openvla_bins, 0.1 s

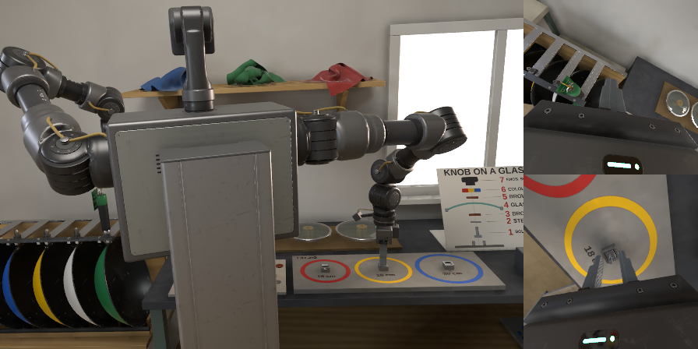R 388 268 1405, 5 96 26, 25 -26 93, 28. L -455 -27 1454, -14 51 85, 97 -11 23, 0. Base. Camera 1497, -5 -96 -26

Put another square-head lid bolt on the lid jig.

128 126 128 128 128 128 66 128 128 128 128 128 128 1 128 128 128
